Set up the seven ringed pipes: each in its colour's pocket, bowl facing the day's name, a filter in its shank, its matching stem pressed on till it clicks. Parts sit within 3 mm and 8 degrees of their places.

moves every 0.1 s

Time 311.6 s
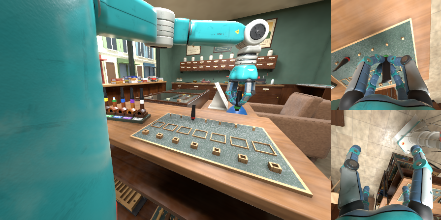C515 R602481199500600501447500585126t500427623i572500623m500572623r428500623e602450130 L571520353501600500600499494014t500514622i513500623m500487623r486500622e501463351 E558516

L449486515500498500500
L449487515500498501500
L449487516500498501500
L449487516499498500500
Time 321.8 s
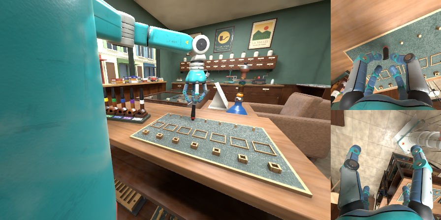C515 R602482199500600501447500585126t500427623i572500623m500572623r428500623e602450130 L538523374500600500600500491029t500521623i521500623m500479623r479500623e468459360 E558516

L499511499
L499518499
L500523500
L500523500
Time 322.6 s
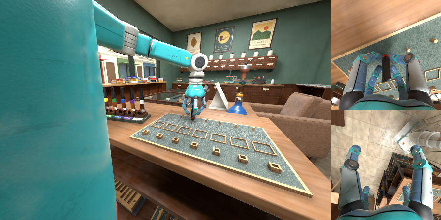C515 R602482199500600501447500585126t500427623i572500623m500572623r428500623e602450130 L538539374500600500600500491029t500521623i521500623m500479623r479500623e469466360 E558516

hold
hold
Lt500496500i496500500m500504500r503500500
Li495500500m500505500r504500500
Lt500495500i495500500m500505500
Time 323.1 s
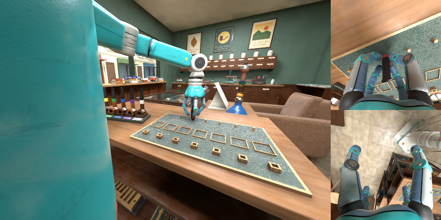C515 R602482199500600501447500585126t500427623i572500623m500572623r428500623e602450130 L538539374500600500600500491024t500518623i519500623m500481623r481500623e469466360 E558516

Lt500495500i495500500m500506500r504500500
Lt500496500i495500500m500505500r504500500
Lt500495500i495500500m500506500r504500500
Lt500501500i495500500m500501499r505500500
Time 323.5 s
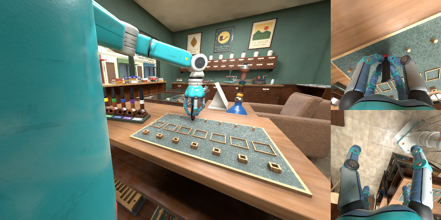C515 R602482199500600501447500585126t500427623i572500623m500572623r428500623e602450130 L538539374500600500600500491016t500515624i514500624m500485624r484500623e469466360 E558516

Lt500497498i495500498m500506497r504500498
Lt500493496i490500494m500512494r509500495
Lt500488494i485500491m500517491r514500492
L500497500
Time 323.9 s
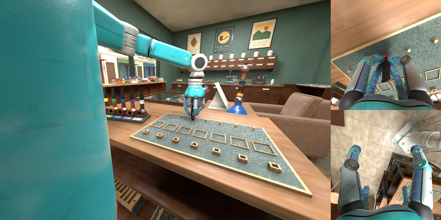C515 R602482199500600501447500585126t500427623i572500623m500572623r428500623e602450130 L538539374500600500600500491014t500514623i513500623m500486623r486500623e469466360 E558516

L500488500t500490495
L500477499
L499465499
L498456500501499500500e494480497
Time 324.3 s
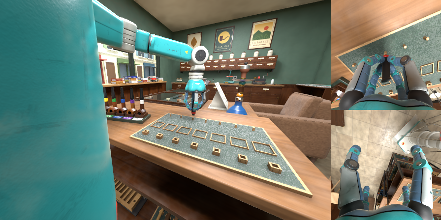C515 R602482199500600501447500585126t500427623i572500623m500572623r428500623e602450130 L538530374500600500600500491014t500514623i513500623m500486623r486500623e468463360 E558516

L494451501500498500500
L487450502500498500500
L476454504500498500500
L466460507
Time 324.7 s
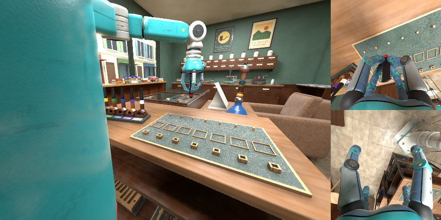C515 R602482199500600501447500585126t500427623i572500623m500572623r428500623e602450130 L533510375500600500600500494014t500514623i513500623m500486623r486500623e462454358 E558516

L457471509500498500500
L452481511500498500500
L449489512500498500500
L449493512
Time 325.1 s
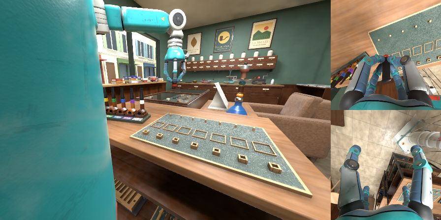C515 R602482199500600501447500585126t500427623i572500623m500572623r428500623e602450130 L513501380500600501600500497014t500514623i513500623m500486623r486500623e444451355 E558516

L448494511500498500500
L447495511
L448495512500498501500
L448494512499498501500
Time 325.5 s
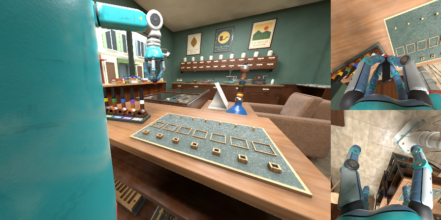C515 R602482199500600501447500585126t500427623i572500623m500572623r428500623e602450130 L491499385500600501600500500014t500514623i513500623m500486623r486500623e428450348 E558516

L448494512499498500500
L448495512500498500500
L447495512501498500500
L448494512500498500500e478501482
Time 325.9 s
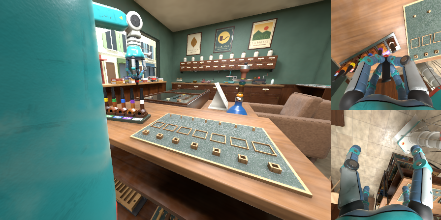C515 R602482199500600501447500585126t500427623i572500623m500572623r428500623e602450130 L468497390500600500600500503014t500514623i513500623m500486623r486500623e416448339 E558516

L448494512500498501500e482502485
L449495513500498501500e485501486
L448495512500498500500e487500487
L448494512500498500500e489501488
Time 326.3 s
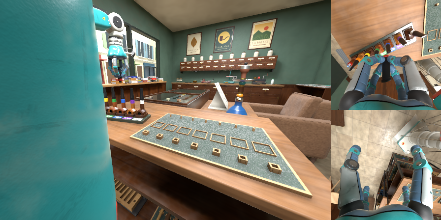C515 R602482199500600501447500585126t500427623i572500623m500572623r428500623e602450130 L446495395500600500600500506014t500514623i513500623m500486623r486500623e409449333 E558516

L448494512501498500500
L448495512501498500500
L448495512500498501500
L448496512500498501500
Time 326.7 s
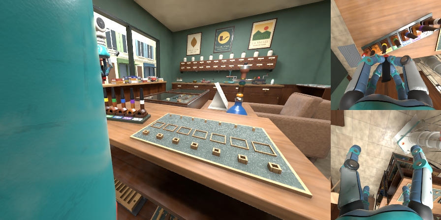C515 R602482199500600501447500585126t500427623i572500623m500572623r428500623e602450130 L423493400500600500600500509014t500514623i513500623m500486623r486500623e406449330 E558516

L449501512500498500500
L451509512500498500500
L458522510
L467532508501498501500
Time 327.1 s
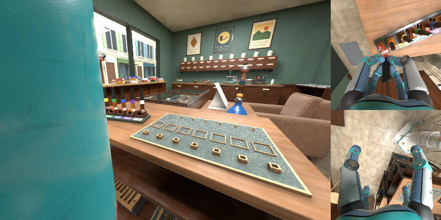C515 R602482199500600501447500585126t500427623i572500623m500572623r428500623e602450130 L403498405500600500599500511014t500514623i513500623m500486623r486500623e408450333 E558516

L481532505
L492525502500499500500e500508503
L498513500
L500503500
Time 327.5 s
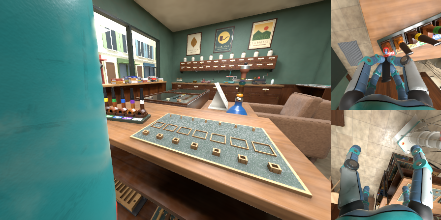C515 R602482199500600501447500585126t500427623i572500623m500572623r428500623e602450130 L397509406500600500599500513014t500514623i513500623m500486623r486500623e409453335 E558516

hold
hold
L499504499501502500500
L499509498501504500500
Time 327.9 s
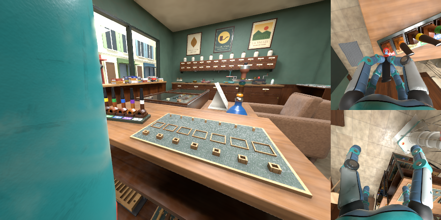C515 R602482199500600501447500585126t500427623i572500623m500572623r428500623e602450130 L397510406500600501599500511014t500514623i513500623m500486623r486500623e408453334 E558516

L499511498500503500500
L500511499
L501510500i486501492m499515492r514501493
L500508500
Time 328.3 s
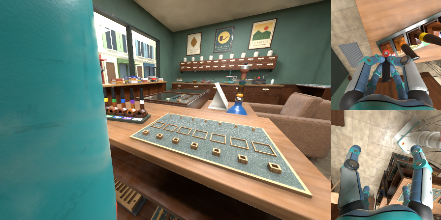C515 R602482199500600501447500585126t500427623i572500623m500572623r428500623e602450130 L397515406500600500600500509014t500514623i513500623m500486623r486500623e408454334 E558516

L499505500
hold
L500499500
hold
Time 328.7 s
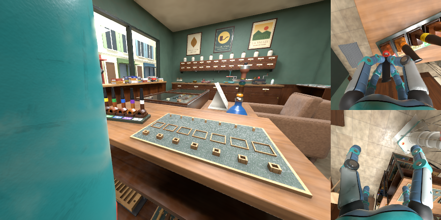C515 R602482199500600501447500585126t500427623i572500623m500572623r428500623e602450130 L397517406500600500600500509014t500514623i513500623m500486623r486500623e408454335 E558516

hold
L500501500
L500505500
L500507500
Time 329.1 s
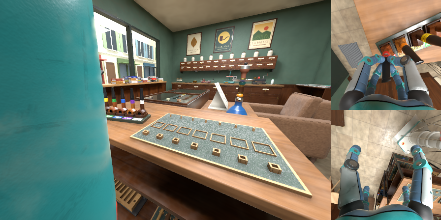C515 R602482199500600501447500585126t500427623i572500623m500572623r428500623e602450130 L397518406500600500600500509014t500514623i513500623m500486623r486500623e408454335 E558516

L499508499
L500509500i486501492m499515492r514501492
L500509500i486501492m499515492r514501492
L499509499i486501492m499515492r513501493
